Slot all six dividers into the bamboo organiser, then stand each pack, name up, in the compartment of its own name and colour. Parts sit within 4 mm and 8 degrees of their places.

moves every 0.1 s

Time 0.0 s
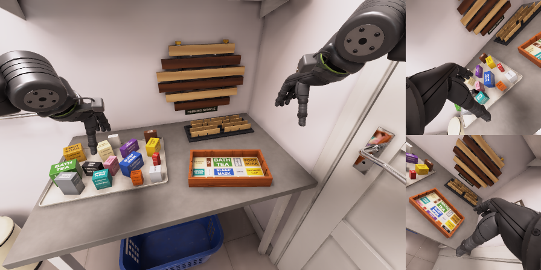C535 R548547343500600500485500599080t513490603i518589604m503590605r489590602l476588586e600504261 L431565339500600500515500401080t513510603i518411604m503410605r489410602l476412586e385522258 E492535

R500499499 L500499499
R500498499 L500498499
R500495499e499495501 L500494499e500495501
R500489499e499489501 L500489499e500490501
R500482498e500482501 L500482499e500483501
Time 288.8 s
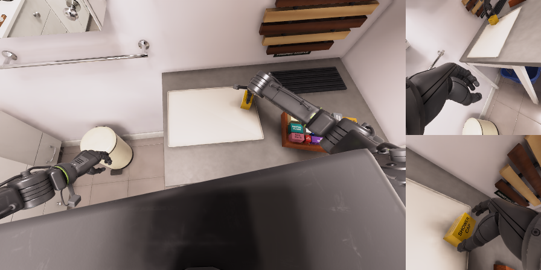C566 R549660371500600500529500596074t513496604i520583606m505582606r492534555l482533550e587599289 L414646286504599509456510411012t513474605i520448605m506449605r491466556l482467550e369555217 E488566

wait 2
R500501499
R500504500
R500509500
R501512500
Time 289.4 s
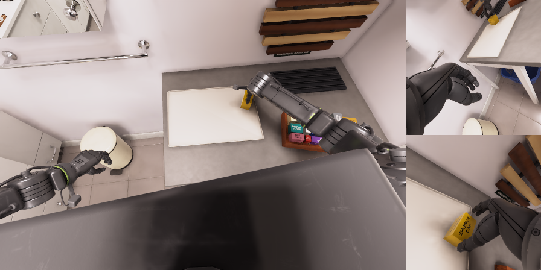C566 R549661372500600500529500596074t513496604i520583606m505582606r492534555l482533550e586599289 L414646286504599509456510411012t513474605i520448605m506449605r491466556l482467550e369555217 E488566

R501512499
R500510499
hold
R500503500
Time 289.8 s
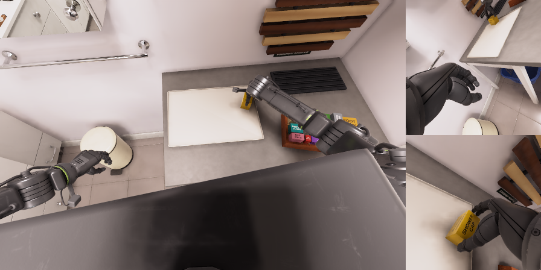C566 R549665372500600500529500596074t513496604i520583606m505582606r492534555l482533550e585600289 L414646286504599509456510411012t513474605i520448605m506449605r491466556l482467550e369555217 E488566

hold
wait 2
R501500499t500503500i500499500m500498500
Rt500506500i500496500m500496500
Rm500496500
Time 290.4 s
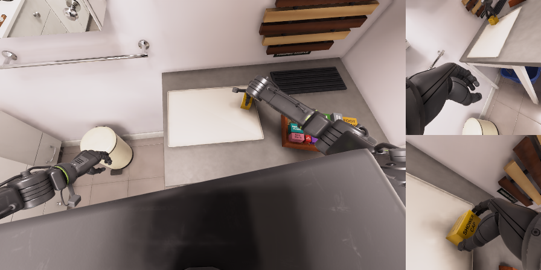C566 R549665372500600500529500596070t513499604i519581606m505581606r492534555l482533550e584601289 L414646286504599509456510411012t513474605i520448605m506449605r491466556l482467550e369555217 E488566

Rt500505500i500496500m500496500
Rt500505500i500496500m500495500
Rt500506500
Rt500502500i500501500m500500499
Rt500506500i500499500m500498499
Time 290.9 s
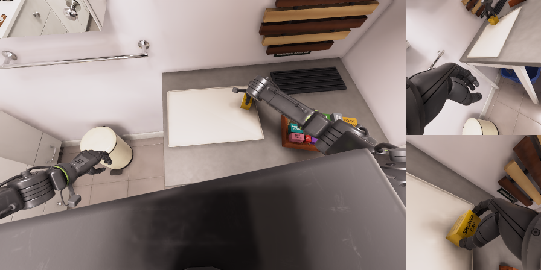C566 R549665372500600500529500596063t513503604i520578606m505578605r492534555l482533550e584601289 L414646286504599509456510411012t513474605i520448605m506449605r491466556l482467550e369555217 E488566

Rt500511500i500496500m500496499r500500498l500500498
Rt500513500i500494500m500493500
R500492499r500500498l501500498
R501483499t500513500i500493501m500492500r500500498l501500498
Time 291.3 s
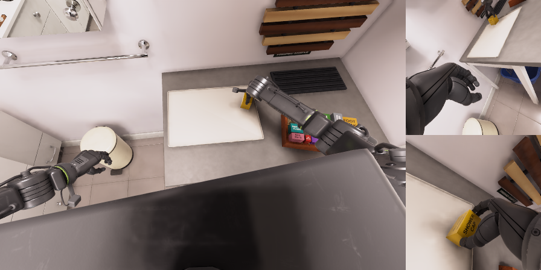C566 R549664372500600500529500596060t513504604i520577605m505577605r492534553l483533548e585601289 L414646286504599509456510411012t513474605i520448605m506449605r491466556l482467550e369555217 E488566

R505468497500502500500r500500498
R511455494500504500500r500500498l500500498
R525446487500510501500e531479494
R540443480500516501500t501514500r500500498l500500498e540474488
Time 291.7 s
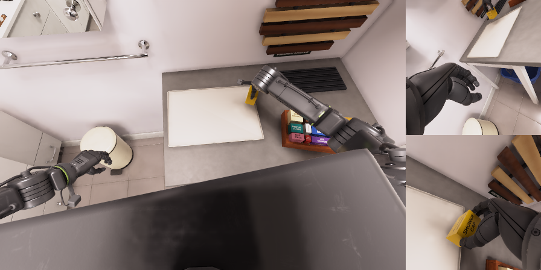C566 R552653370500600500532500595060t513504604i520576606m505577605r492534551l483533546e590597288 L414646286504599509456510411012t513474605i520448605m506449605r491466556l482467550e369555217 E488566

R557448471500522502500
R569456465500527502500r500500498l500501498
R576470462500530502500e549455473
R578483460499532502500e545451473
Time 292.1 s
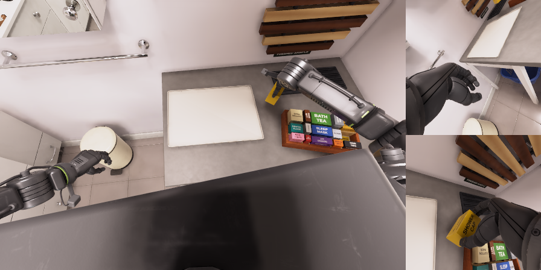C566 R574638360497600501559501581059t513504605i520577606m505577605r492534549l482534544e605586281 L414646286504599509456510411012t513474605i520448605m506449605r491466556l482467550e369554217 E488566

R579492460500533502500i499494500r499501499l500501499e540448473
R580497459500533502500e535446474
R581499459500533502500
R580499459500532502500
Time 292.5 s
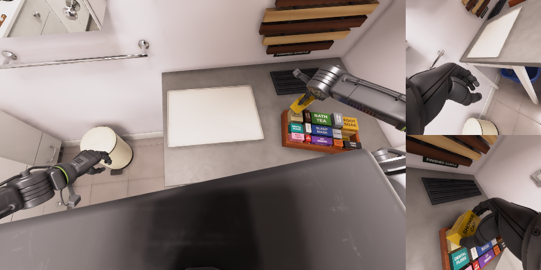C566 R598637347494600503583503555059t513504605i519577606m505577605r491535548l482534543e617569272 L414646286504599509456510411012t513474605i520448605m506449605r491466556l482467550e369554217 E488566

R580498459501532502500r500501499l500501500
R580498460501533502500
R580498460502533501500
R579498460502533501500
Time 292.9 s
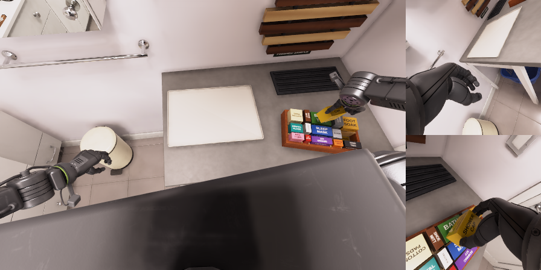C566 R623637335493600506597505524059t513504605i519577606m505577605r491535547l482535543e621547271 L414646286504599509456510411012t513474605i520448605m506449605r491466556l482467550e369554217 E488566

R577499461502532501500
R573502463502530501500
R561511468501525500500
R547521475501519500500
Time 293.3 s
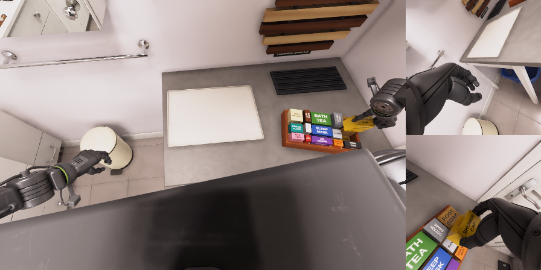C566 R643638326494599510600506496059t513504605i519577606m505577605r491535547l482535543e621537272 L414646286504599509456510411012t513474605i520448605m506449605r491466556l482467550e369554217 E488566

R529525484500512500500
R516523490
R506515495500503499500
hold
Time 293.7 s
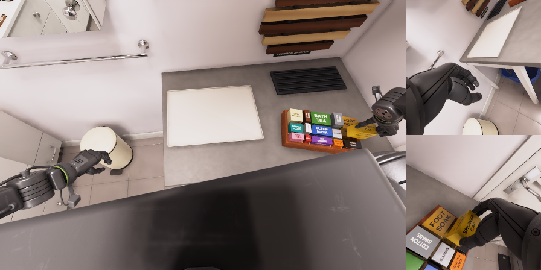C566 R650646322495599510599507485059t513504605i519577606m505577605r491535547l482535543e621544271 L414645286504599509456510411012t513474605i520448605m506449605r491466556l482467550e369554217 E488566

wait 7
R499499499
hold
hold
R499502500
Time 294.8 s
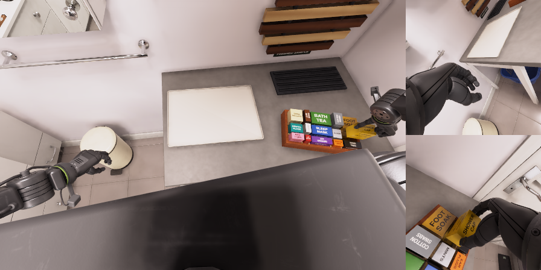C566 R650646322496599510599506485059t513504605i519577606m505577605r491535547l482535543e622546271 L414646286504599509456510411012t513474605i520448605m506449605r491466556l482467550e369554217 E488566

R498506500
R498512500501500499500
R499516499
R500515499
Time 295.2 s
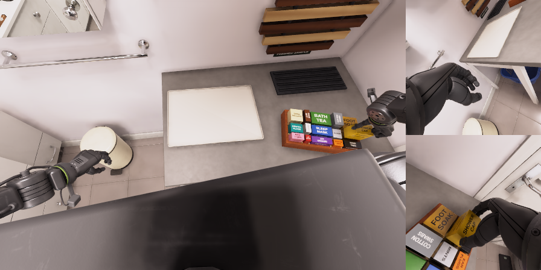C566 R650649322496599511599506485059t513504605i519577606m505577605r491535547l482535543e622549270 L414646286504599509456510411012t513474605i520448605m506449605r491466556l482467550e369554217 E488566

R500512499
R500508499
hold
R499503498
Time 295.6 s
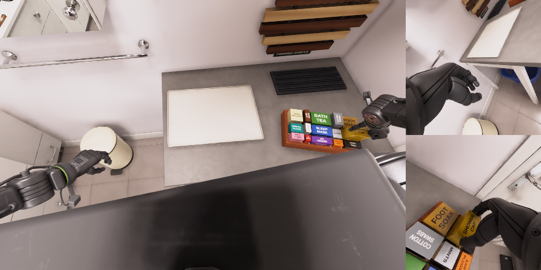C566 R650653322496599511599505485059t513504605i519577606m505577605r491535547l482535543e621554269 L414645286504599509456510411012t513474605i520448605m506449605r491466556l482467550e369554217 E488566

R500502498
R501501496
R502500496
R502501496
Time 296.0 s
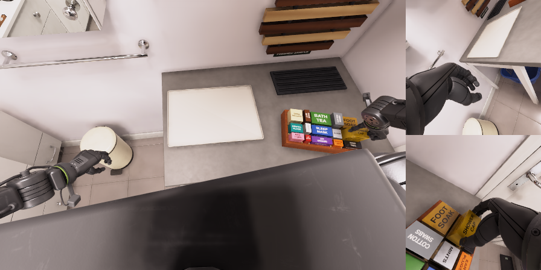C566 R650654322496599511599505485059t513504605i519577606m505577605r491535547l482535543e622554269 L414645286504599509456510411012t513474605i520448605m506449605r491466556l482467550e369554217 E488566

R501503498
R500507500497500499500
R498511503494500498500
R496515506492500497500
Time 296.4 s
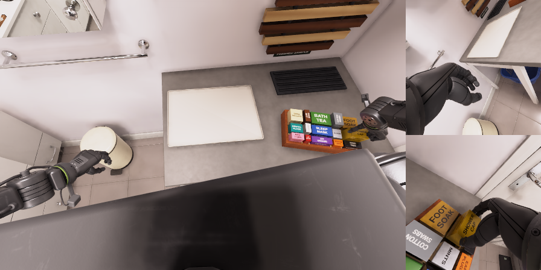C566 R650655322497600509599504485059t513504605i519577606m505577605r491535547l482535543e621557269 L414645286504599509456510411012t513474605i520448605m506449605r491466556l482467550e369554217 E488566

R496517506491500496500
R496515504
R497512502
hold
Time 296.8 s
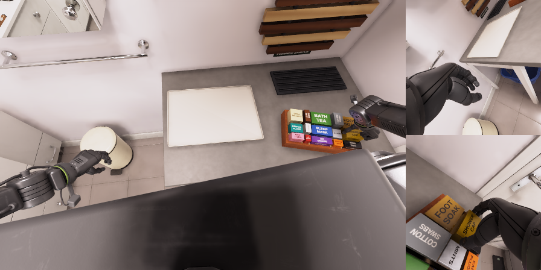C566 R649661323500600501599500485059t513504605i519577606m505577605r491535547l482535543e619568269 L414645286504599509456510411012t513474605i520448605m506449605r491466556l482467550e369554217 E488566

hold
hold
R500500499
hold
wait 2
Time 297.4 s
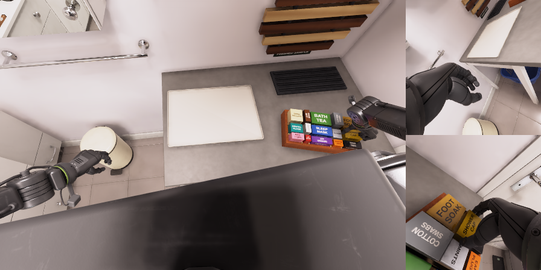C566 R649662324501600501599500485059t513504605i519577606m505577605r491535547l482535543e618569269 L414646286504599509456510411012t513474605i520448605m506449605r491466556l482467550e369554217 E488566

Rt500507500i500497500m500496500
R500498499t500501500i500499500m500499500
R500497499t500499500i500501500m500501500
R500495499t500499500i500502500m500502500
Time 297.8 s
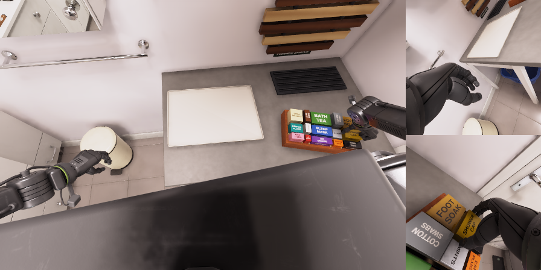C566 R649661324501600501599500485063t513502605i519578605m505578605r491535547l482535543e618569269 L414646286504599509456510411012t513474605i520448605m506449605r491466556l482467550e369554217 E488566

R499487499t500499500i500503500m500502500
R499476499t500498500i500503500m500503500
R500461499t500496500r500500501l500500501
R500450499r500500503l500498502
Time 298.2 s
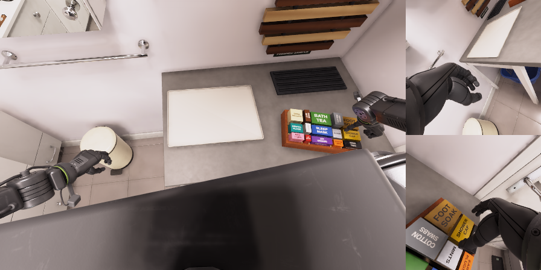C566 R649655324501600501599499485068t513500605i520581605m505581605r491535547l482535543e620563269 L414646286504599509456510411012t513474605i520448605m506449605r491466556l482467550e369554217 E488566

R500443498r500499503l501497503
R499442498t500499500r500499505l500499503
R499448498l500500502
R499457499r500500503l500500502
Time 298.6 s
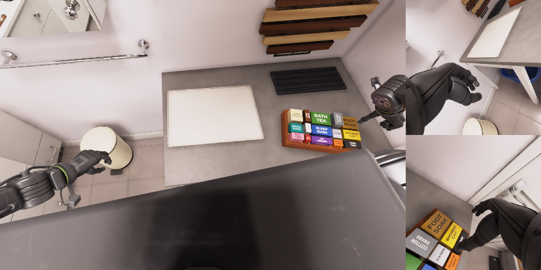C566 R649637324501600501599499485071t513498605i520581605m505581605r492534553l482533547e621543271 L414646286504599509456510411012t513474605i520448605m506449605r491466556l482467550e369554217 E488566

R500472499
Rr500500502
Rl500500501
Rl500500501
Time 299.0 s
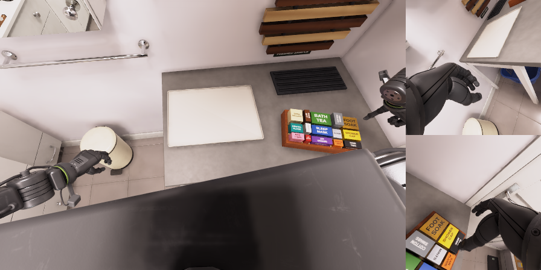C566 R649632324501600501599500485071t513498605i520581605m505581605r492534555l482533548e620535272 L414646286504599509456510411012t513474605i520448605m506449605r491466556l482467550e369554217 E488566

Rl501500501
Rl501500501
hold
Rl500500501
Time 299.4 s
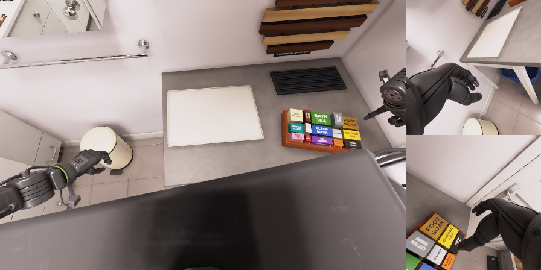C566 R649632324501600501599500485071t513498605i520581605m505581605r492534555l482533549e620535272 L414646286504599509456510411012t513474605i520448605m506449605r491466556l482467550e369554217 E488566

hold
hold
hold
hold
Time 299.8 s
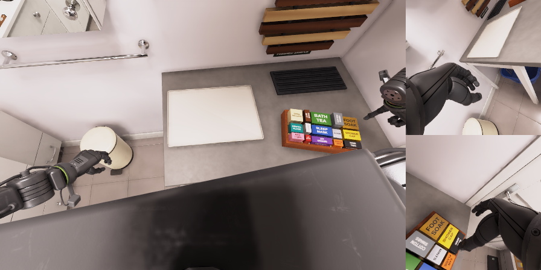C566 R649632324501600501599500485071t513498605i520581605m505581605r492534555l482533550e620535272 L414646286504599509456510411012t513474605i520448605m506449605r491466556l482467550e369554217 E488566

done
